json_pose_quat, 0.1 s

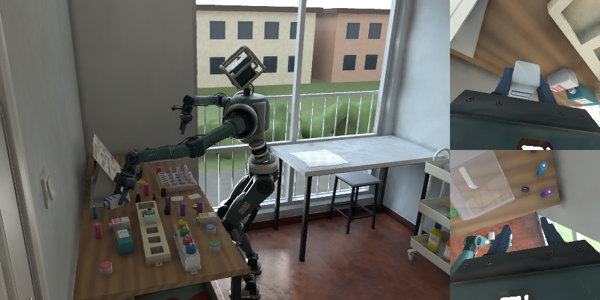R 463 -251 196, 26 -4 -96, 33 -94 13, 62. L 587 560 76, 29 36 -88, -78 62 -1, 45. Base. Camera -79 2054 853, 10 -94 -32, -99 -11 1
{"right": {"position": [0.463, -0.251, 0.196], "rotation": [0.042, 0.976, 0.174, 0.126], "gripper": 0.062}, "left": {"position": [0.587, 0.560, 0.076], "rotation": [0.218, -0.422, 0.874, 0.102], "gripper": 0.045}, "base": [0.000, 0.000, 0.000]}

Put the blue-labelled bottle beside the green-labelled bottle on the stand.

{"right": {"position": [0.471, -0.217, 0.196], "rotation": [0.041, 0.976, 0.174, 0.126]}, "left": {"position": [0.587, 0.560, 0.128], "rotation": [0.217, -0.422, 0.874, 0.102], "gripper": 0.030}}
